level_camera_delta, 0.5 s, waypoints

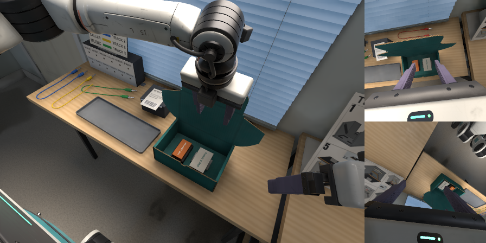R 253 334 127, 3 94 34, -100 0 9, 128. L 98 360 335, 17 94 29, 86 0 -51, 64. Base. Camera 634, 3 76 65, 100 -4 0

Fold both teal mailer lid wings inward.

R494502557494466500460 L451492537496547504460 B500500500
